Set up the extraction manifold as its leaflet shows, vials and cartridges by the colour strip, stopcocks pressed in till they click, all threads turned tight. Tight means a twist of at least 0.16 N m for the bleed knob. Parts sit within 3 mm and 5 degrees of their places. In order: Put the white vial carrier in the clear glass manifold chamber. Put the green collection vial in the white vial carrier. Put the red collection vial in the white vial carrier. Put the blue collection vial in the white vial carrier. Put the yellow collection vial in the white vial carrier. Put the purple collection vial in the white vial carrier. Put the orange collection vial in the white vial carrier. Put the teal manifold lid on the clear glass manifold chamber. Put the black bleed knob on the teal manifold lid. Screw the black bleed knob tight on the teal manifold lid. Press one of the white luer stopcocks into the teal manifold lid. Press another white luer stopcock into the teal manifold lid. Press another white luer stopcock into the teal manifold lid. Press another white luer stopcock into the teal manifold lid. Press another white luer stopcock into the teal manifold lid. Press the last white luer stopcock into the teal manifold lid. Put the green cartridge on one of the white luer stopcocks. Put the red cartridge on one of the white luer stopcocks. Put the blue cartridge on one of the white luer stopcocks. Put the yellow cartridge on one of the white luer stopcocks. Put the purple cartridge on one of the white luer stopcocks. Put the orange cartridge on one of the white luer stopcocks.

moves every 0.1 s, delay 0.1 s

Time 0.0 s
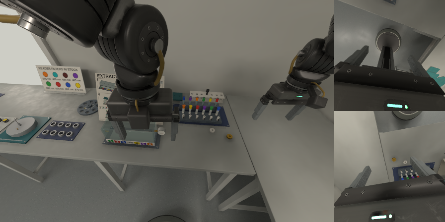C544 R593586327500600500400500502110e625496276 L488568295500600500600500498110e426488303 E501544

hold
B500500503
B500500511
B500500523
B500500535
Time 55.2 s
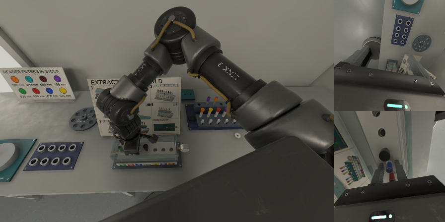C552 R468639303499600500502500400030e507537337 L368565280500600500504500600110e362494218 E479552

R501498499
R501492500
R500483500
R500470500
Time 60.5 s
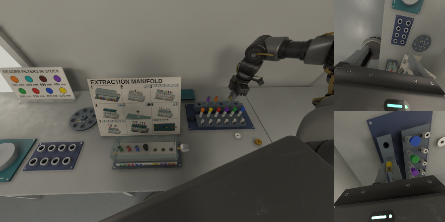C552 R592635375500600500502500400015e622541328 L368564280500600500504500600110e362493218 E479552

R492449495
R481451489
R466463481e493477501
R453477475e486477507
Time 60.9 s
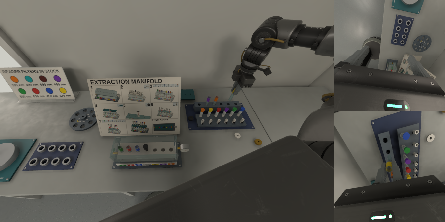C552 R589618373500600501502501400015e623535325 L368564280500600500504500600110e362493218 E479552

R446488472e482481511
R444494470e478486514
R444496469
R445496469
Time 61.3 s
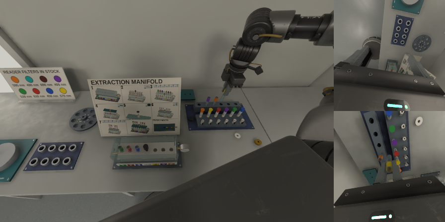C552 R569612363500600501502501400015e617528329 L368565280500600500504500600110e362494218 E479552

R443496468
R442496468e457485521
R443496469e453485520
R443496469e448484518
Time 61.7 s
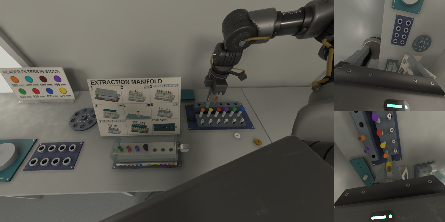C552 R548611351500600501502501400015e603523337 L368565280500600500503500600110e362494218 E479552

R443496469
R444496469
R444495469
R446495467
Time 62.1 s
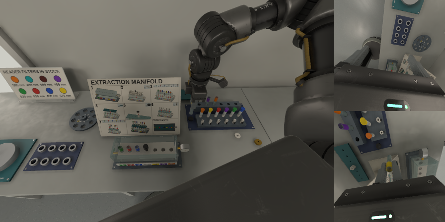C552 R526609339500600500502500400015e582517343 L368565280500600500504500600110e362494218 E479552

R448495463e439488502
R452496459e438488497
R456495455e440488493
R460497452e441492490
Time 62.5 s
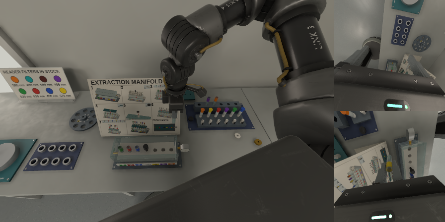C552 R505607325500600500502500400015e557513345 L368565280500600500504500600110e362494218 E479552

R461499451e439494486
R467506458e446500487
R478513472
R489515485
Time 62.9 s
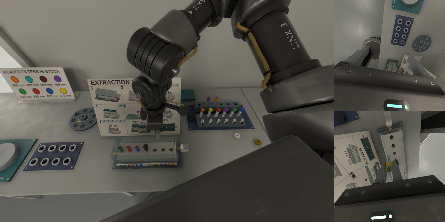C552 R490607308500600501502501400015e534510340 L368565280500600500504500600110e362494218 E479552

hold
R500503500
R501500500
hold
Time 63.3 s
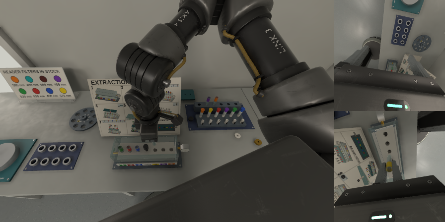C552 R487611303500600500502500400015e528513339 L368565279500600500504500600110e362494218 E479552

R500501500
R499509501
R499518501
R500530501500500499500
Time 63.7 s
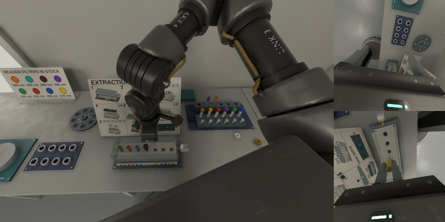C552 R487611304500600500502500400015e528514340 L368565280500600500504500600110e362494218 E479552

R500537500
R500533500
R499525500
R500520500
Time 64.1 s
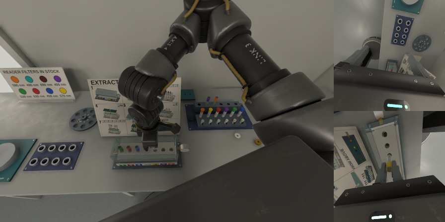C552 R487625304501600500502500400015e523525342 L368565280500600500504500600110e362494218 E479552

R501521499
R501523500
R500523500e494518501
R500519500
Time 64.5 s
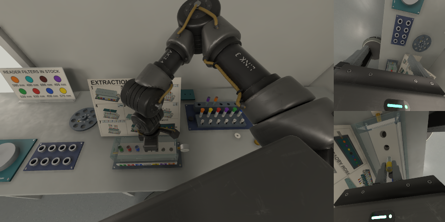C552 R486633304501600500502500400015e520533343 L368565280500600500504500600110e362494218 E479552

R500513500
R500507500
hold
hold
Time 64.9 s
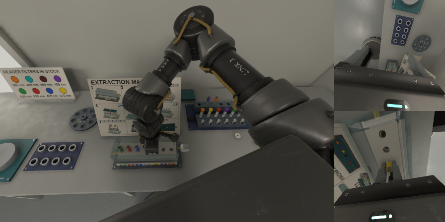C552 R486638304501600500502500400016e519538344 L368565280500600500504500600110e362494218 E479552

R501503500500500500500
hold
hold
R501503500500500500515
hold
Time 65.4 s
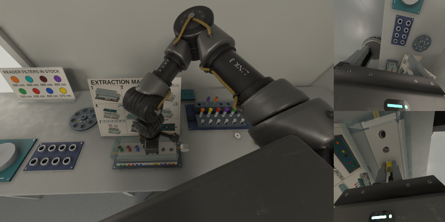C552 R486638304500600500502500400015e519538344 L368565280500600500504500600110e362494218 E479552

hold
hold
hold
R500499500
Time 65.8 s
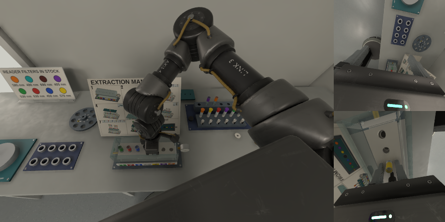C552 R487639304501600500502500400030e519538343 L368565279500600500504500600110e362494218 E479552

R500494500
R500487500
R500476500
R500466500
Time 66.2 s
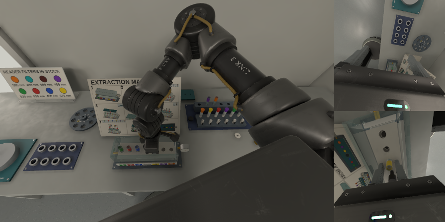C552 R487636304501600500502500400030e520536343 L368565280500600500504500600110e362494218 E479552

R509465506
R524472515
R539484524e550483512
R546494530
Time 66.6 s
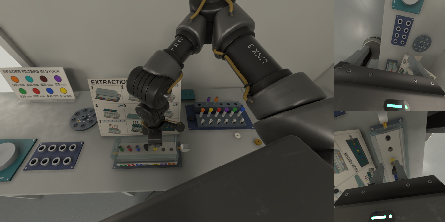C552 R492624308500600501502501400030e527526344 L368565280500600500504500600110e362494219 E479552

R548499532
R548500532
R547500531
R548500531e567502500
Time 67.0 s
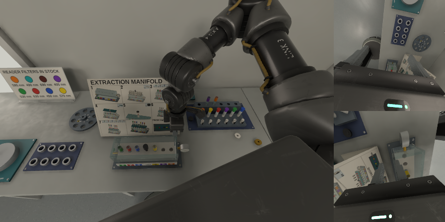C552 R508623318500600500502500400030e551524349 L368565279500600500504500600110e362494218 E479552

R547500533e567502496
R545500536e564505492
R541500539e557505489
R537500542
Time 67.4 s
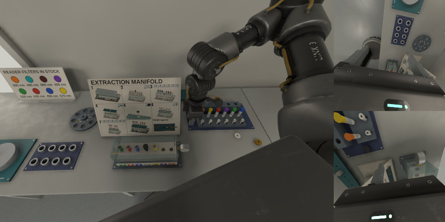C552 R529623333500600500502500400030e578526347 L368565280500600500503500600110e362494218 E479552

R535500544
R533500546
R532500546
R532500547e521503491
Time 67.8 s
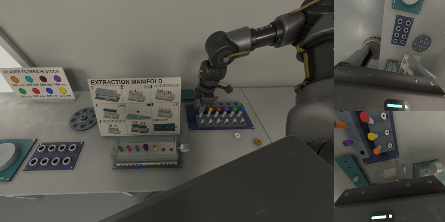C552 R543623350500600500502500400030e596529342 L368565280500600500504500600110e362494218 E479552

R532501547e515502493
R531502548e510503496
R527505540e505505499
R519508528
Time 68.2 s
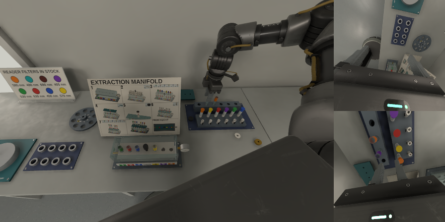C552 R555624369500600500502500400030e602530339 L368565280500600500504500600110e362494218 E479552

R511509516
hold
hold
hold
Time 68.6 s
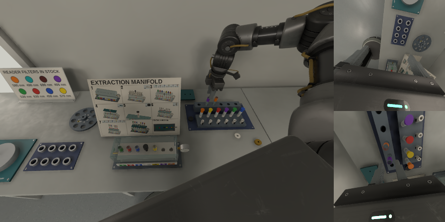C552 R559627374500600500502500400030e603532340 L368565279500600500504500600110e362494218 E479552

hold
R499505500
R500511500500500501500
R500518500
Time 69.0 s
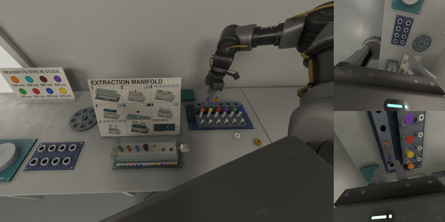C552 R559628374501600500502500400030e603533340 L368565280500600500504500600110e362494218 E479552

R500520500
R500519500e499515503
R500515500e501516502
R500509499
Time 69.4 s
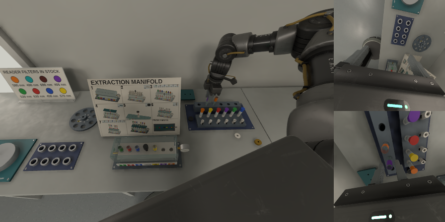C552 R559634374500600500502500400030e602537341 L368565280500600500504500600110e362494218 E479552

hold
hold
R500500500500500500482
hold
hold
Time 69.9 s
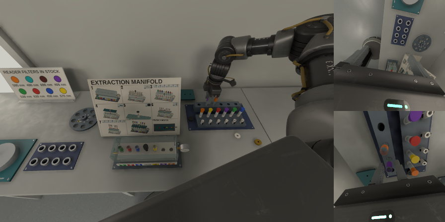C552 R559637374500600500502500400030e603540341 L368565280500600500504500600110e362494218 E479552

hold
R500497500
R500485500
R500470500500500500496
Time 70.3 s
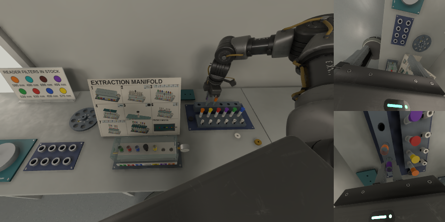C552 R559636374500600500502500400016e603540341 L368565280500600500504500600110e362494218 E479552

R499455498
R496447495
R487448485e497466493
R476457473e491464494
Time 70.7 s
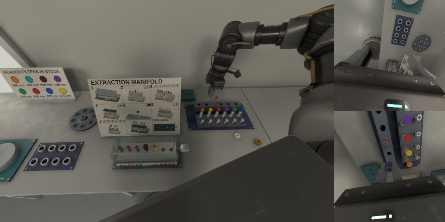C552 R558621374500600501502501400015e605533339 L368565280500600500504500600110e362494218 E479552

R467473462e486472498
R462486456
R459492454
R459494454
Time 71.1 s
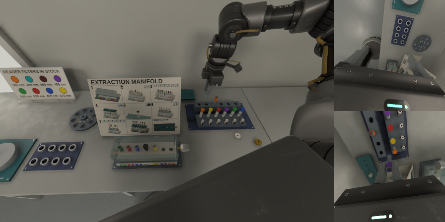C552 R547608361500600501502501400015e601521338 L368565280500600500504500600110e362494218 E479552

R459495454e467487509
R458495453e461485509
R458494453e457485508
R457494452e451485507
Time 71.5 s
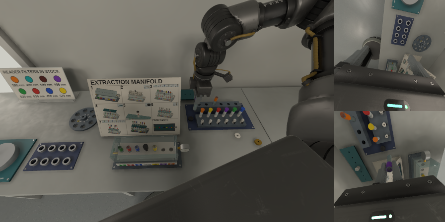C552 R531606343500600501502501400015e588516341 L368565280500600500504500600110e362494218 E479552

R459495453
R458495454
R458495453
R458495453
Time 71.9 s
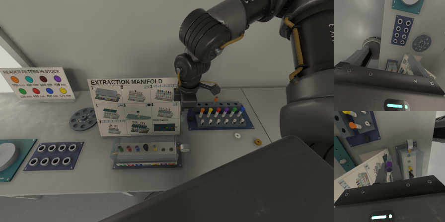C552 R515604325500600501502501400015e568511343 L368565280500600500504500600110e362494218 E479552

R460502454e435491491
R463511458
R475519471
R487522485
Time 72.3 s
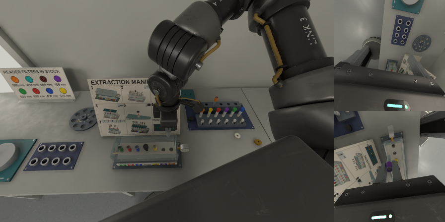C552 R499605308500600501502501400015e543507341 L368565280500600500504500600110e362494218 E479552

R497516496
hold
hold
hold
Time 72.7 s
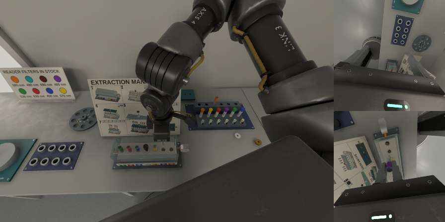C552 R496611304500600500502500400015e535512341 L368565279500600500504500600110e362494218 E479552

hold
hold
R499509501
R499519501500500499500
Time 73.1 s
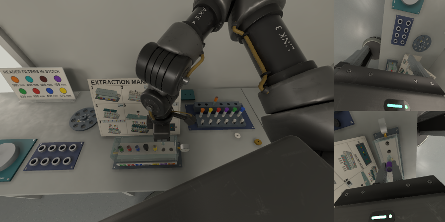C552 R496611304500600500502500400015e535512341 L368565280500600500504500600110e362494218 E479552

R499531500
R499537500500500499500
R499533500
R500525500e491521503
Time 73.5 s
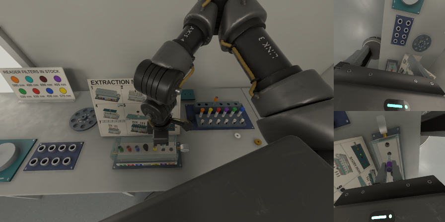C552 R495621304501600500502500400015e530522344 L368565280500600500504500600110e362494218 E479552

R501521500
R501521499
R501522499
R500523499
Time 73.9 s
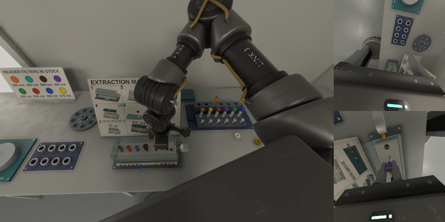C552 R495631304501600500502500400015e527530345 L368565280500600500504500600110e362494218 E479552

R500520500
R500514500
R500507500
hold
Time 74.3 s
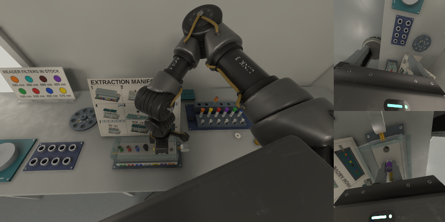C552 R495638304501600500502500400015e525538346 L368565280500600500504500600110e362494218 E479552

R500502500
hold
hold
R500502500500500500515
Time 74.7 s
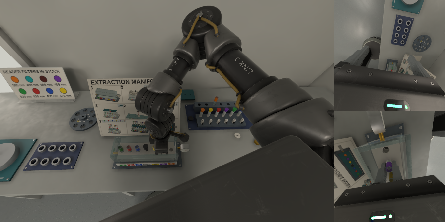C552 R495638304501600500502500400015e525538346 L368565280500600500504500600110e362494218 E479552

hold
hold
hold
hold
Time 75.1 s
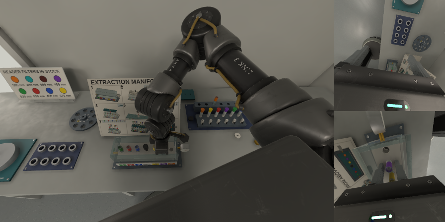C552 R495639304501600500502500400030e525539346 L368565280500600500504500600110e362494218 E479552

hold
R500495500
R500487500
R500476500
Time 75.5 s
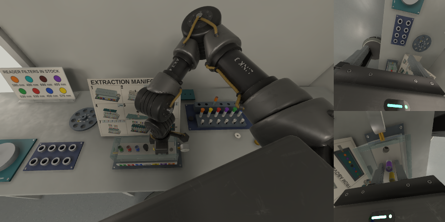C552 R495638304501600500502500400030e525538346 L368565280500600500504500600110e362494218 E479552

R501466500
R509465505
R525473516e539472505
R540484525e556483510
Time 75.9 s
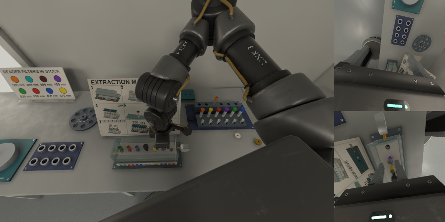C552 R497626305501600500502500400030e529528345 L368565280500600500504500600110e362494218 E479552

R548493531e567494512
R549499531e570501510
R549501531e571504505
R548501531500500500500e574505499
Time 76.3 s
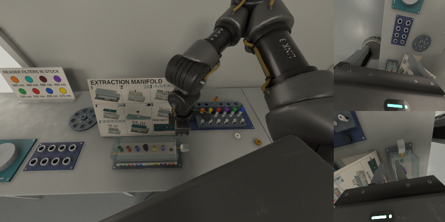C552 R515623316501600500502500400030e553524349 L368565279500600500504500600110e362494218 E479552

R548500531
R548500533
R546500536
R544500540
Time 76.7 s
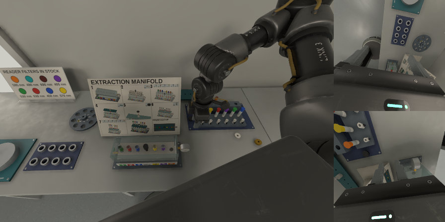C552 R534623329500600500502500400030e582526347 L368565280500600500504500600110e362494218 E479552

R539500543e549508482
R536500544e539505483
R534500546e530504485
R533500547e522505488
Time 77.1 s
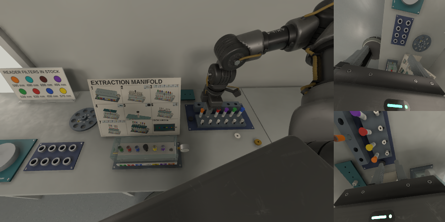C552 R549624346500600499502499400030e603530339 L368565280500600500503500600110e362494218 E479552

R533500548e517506491
R533501548501500500500e513504493
R533502548e508504496
R528504541e501503500
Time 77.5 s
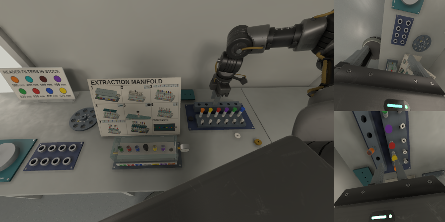C552 R563624364500600499502499400030e610532335 L368565280500600500504500600110e362494218 E479552

R519508529
R510509517
hold
hold
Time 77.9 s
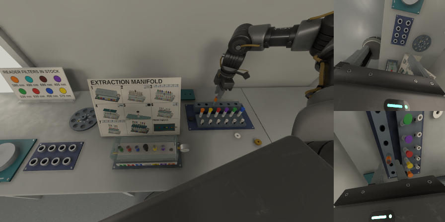C552 R570627374500600500502500400030e611534335 L368565279500600500504500600110e362494218 E479552

hold
hold
hold
R500505500
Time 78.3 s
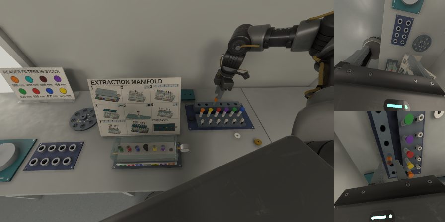C552 R570627374500600500502500400030e610534336 L368565280500600500504500600110e362494218 E479552

R500511500
R500517500
R500519500
R500519500500500501500
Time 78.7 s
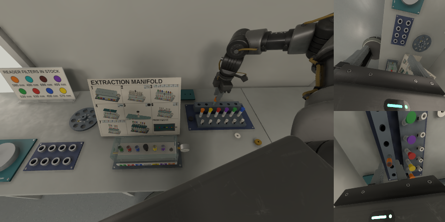C552 R570631374501600500502500400030e610536336 L368565280500600500504500600110e362494218 E479552

R500516500
R500509500
hold
hold
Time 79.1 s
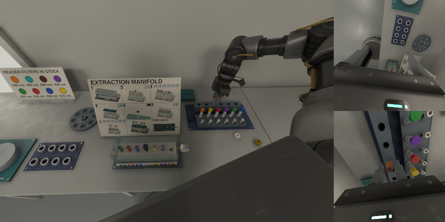C552 R570637374500600500502500400030e610539337 L368565280500600500504500600110e362494218 E479552

R500500499500500500482
hold
hold
hold
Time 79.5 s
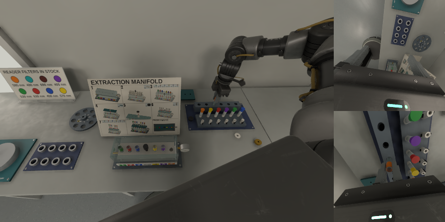C552 R570637374500600500502500400016e610539337 L368565280500600500504500600110e362494218 E479552

R501497500
R500485500500500500496
R499470500
R496456497
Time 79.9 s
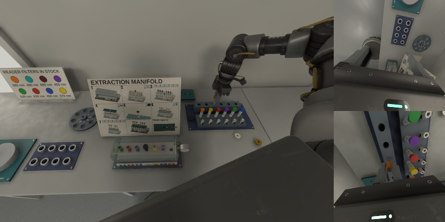C552 R570633374499600500502500400015e610539336 L368565279500600500504500600110e362494218 E479552

R491450492
R479456482
R467468472
R457481465e481480506
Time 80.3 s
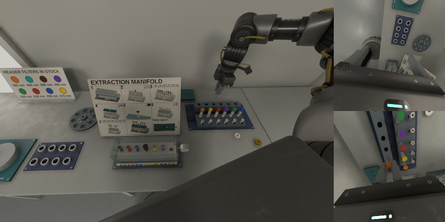C552 R565616370499600500502500400015e611531334 L368565280500600500504500600110e362494218 E479552

R454490463e476478508
R454494462e471480510
R454495460
R453494461
